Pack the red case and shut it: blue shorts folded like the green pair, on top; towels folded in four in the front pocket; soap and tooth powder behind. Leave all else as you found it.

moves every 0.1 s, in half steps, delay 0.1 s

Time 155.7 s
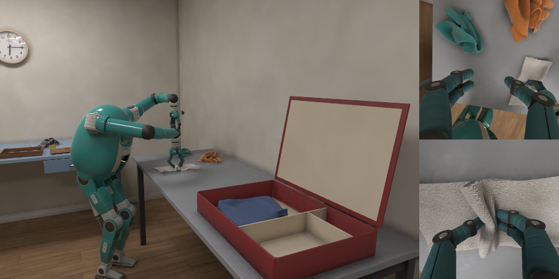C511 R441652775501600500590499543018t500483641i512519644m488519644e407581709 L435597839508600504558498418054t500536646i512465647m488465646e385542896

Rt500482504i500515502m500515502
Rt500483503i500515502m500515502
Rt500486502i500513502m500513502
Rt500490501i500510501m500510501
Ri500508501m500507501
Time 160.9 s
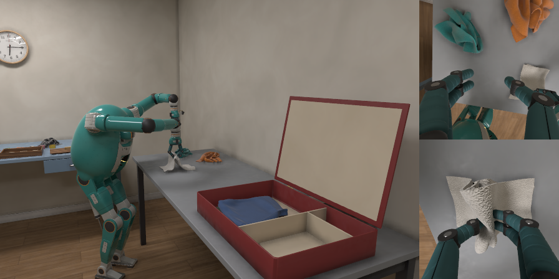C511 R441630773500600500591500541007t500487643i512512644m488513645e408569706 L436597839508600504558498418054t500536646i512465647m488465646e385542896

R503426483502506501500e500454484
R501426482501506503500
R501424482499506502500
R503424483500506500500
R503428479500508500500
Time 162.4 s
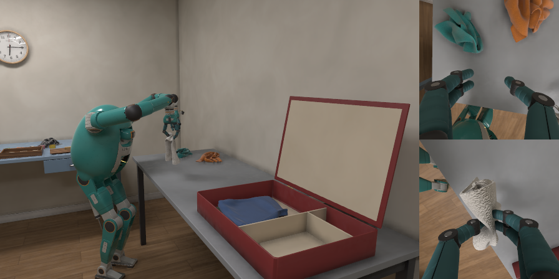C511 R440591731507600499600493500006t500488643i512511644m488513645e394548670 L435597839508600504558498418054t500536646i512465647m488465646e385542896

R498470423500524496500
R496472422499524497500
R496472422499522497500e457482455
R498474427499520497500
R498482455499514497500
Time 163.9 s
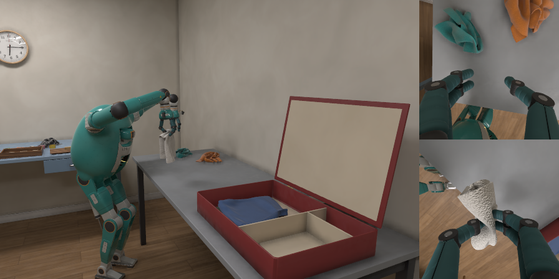C511 R439582708511599497597489477006t500489643i512511644m488513645e383544657 L436597839508600504558498418054t500536646i512465647m488465646e385542896

hold
hold
hold
hold
hold
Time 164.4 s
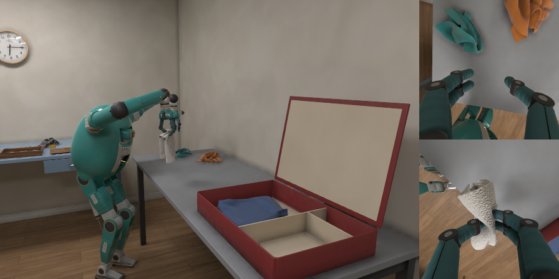C511 R439582708511599497597489477006t500489643i512511644m488513645e383544657 L436597839508600504558498418054t500536646i512465647m488465646e385542896

hold
hold
hold
hold
hold
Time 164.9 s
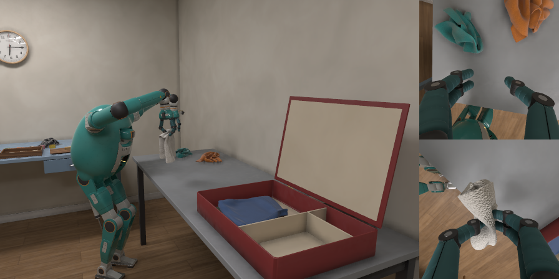C511 R439582708511599497597489477006t500489643i512511644m488513645e383544657 L436597839508600504558498418054t500536646i512465647m488465646e385542896

hold
hold
hold
hold
hold
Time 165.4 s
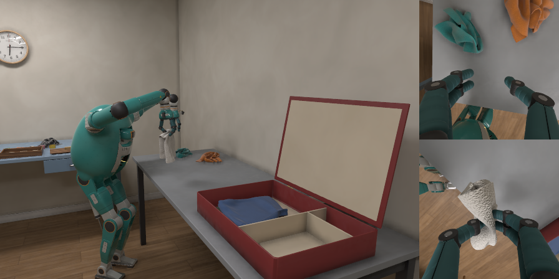C511 R439582708511599497597489477006t500489643i512511644m488513645e383544657 L436597839508600504558498418054t500536646i512465647m488465646e385542896

hold
hold
B501498501
B501497501
B501495501
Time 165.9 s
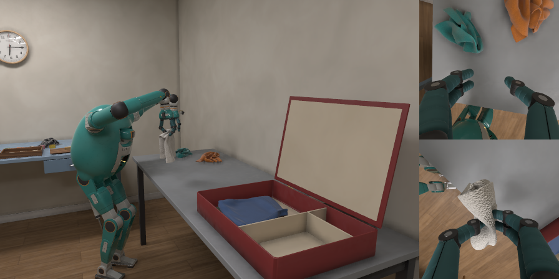C511 R439582708511599497597489477006t500489643i512511644m488513645e383544656 L436597839508600504558498418054t500536646i512465647m488465646e385542896

B502494502
B503493502
B503492503
B503491503
B504489503
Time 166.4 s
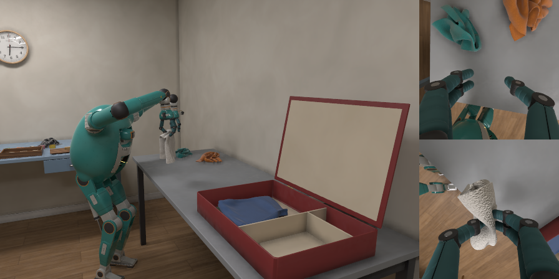C511 R440582704511599497597489478006t500489643i512511644m488513645e384544652 L435597835508600504558498419054t500536646i512465647m488465646e384542892

B504488503
B504487504
B505486505
B506485505
B506484505
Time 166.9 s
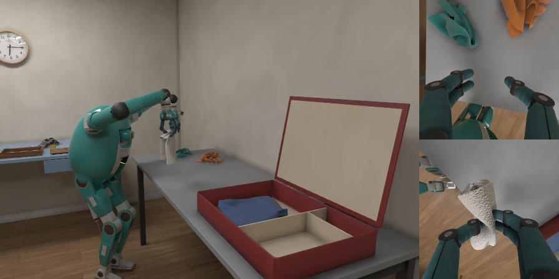C511 R442582699511599498597489480006t500489643i512511644m488513645e387544646 L435597829508600504560498420054t500536646i512465647m488465646e383542885

B506482506
B507481506
B507480506
B507479506
B508478507
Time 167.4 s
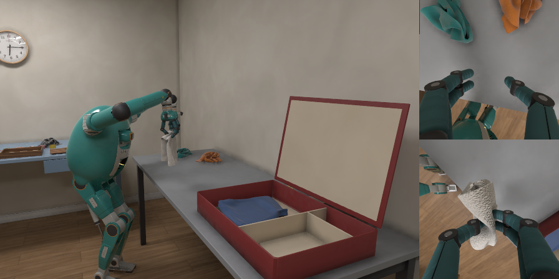C511 R445582690511599498598489482006t500489643i512511644m488513645e391544636 L435597821508600504561498421054t500536646i512465647m488465646e382542876

B508477508
B509476508
B509475508
B509474508
B509473508
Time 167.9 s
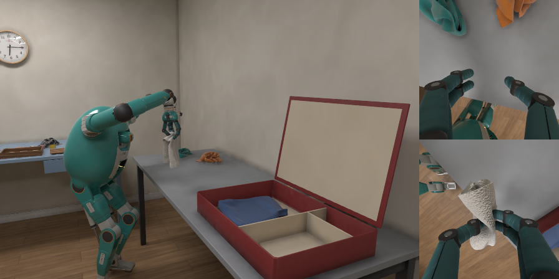C511 R449582680511599498598489485006t500489643i512511644m488513645e397544624 L435597810508600504564498423054t500536646i512465647m488465646e381542863

B510472509
B511471509
B511470510
B511469510
B511468510
